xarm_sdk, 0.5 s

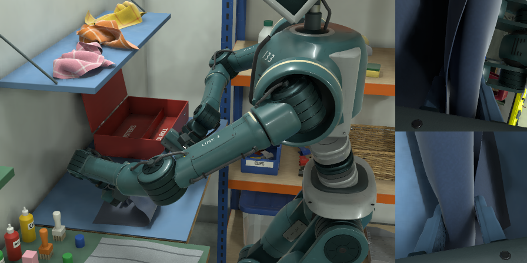R 410 -31 42, 58 32 -75, 79 0 61, 34. L 398 97 37, -74 -31 -59, -62 -1 78, 26. Base. Camera 58 1268 799, 17 -89 -42, -98 -19 0
right.set_servo_cartesian([409.6, -31.2, 41.8, 140.8, -14.4, 101.8])
right.set_gripper_position(266)
left.set_servo_cartesian([397.7, 97.0, 37.1, 127.2, -10.9, -75.4])
left.set_gripper_position(204)
base.move(0.0, 0.0, 0.0)

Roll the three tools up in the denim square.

right.set_servo_cartesian([410.2, -31.2, 41.7, 140.8, -14.4, 101.8])
right.set_gripper_position(261)
left.set_servo_cartesian([397.5, 96.8, 37.3, 127.1, -11.1, -75.6])
left.set_gripper_position(155)
base.move(-0.1, 0.0, 0.0)
